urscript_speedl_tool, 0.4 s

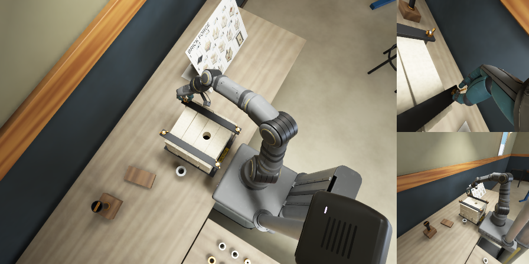R -55 1005 430, 0 100 0, -100 0 9, 8, tips 13 24 105, 13 54 105, 5 36 62. Base. Camera 1243, 0 96 27, 100 0 0

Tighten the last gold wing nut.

speedl(in_tool([0.006, 0.003, 0.000, 0.00, 0.00, 0.81]), a=5)
rq_move(230)
set_thumb([0.000, 0.000, 0.000])
set_index([0.000, 0.000, 0.000])
set_middle([0.000, 0.000, 0.000])
set_base([0.000, 0.000, 0.000])
